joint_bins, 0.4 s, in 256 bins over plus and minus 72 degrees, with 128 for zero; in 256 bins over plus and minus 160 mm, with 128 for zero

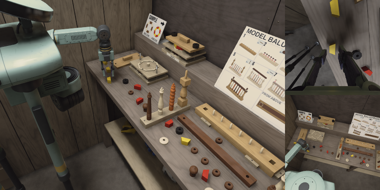R joints -106 107 77 123 69 91 -91, 517 248 64, 0 0 -100, 95 -33 0, 35. Torso joints 617. Base. Camera 113 -821 763, 41 68 -61, 86 -51 0

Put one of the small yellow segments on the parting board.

128 125 133 131 134 125 129 74 128 128 128 128
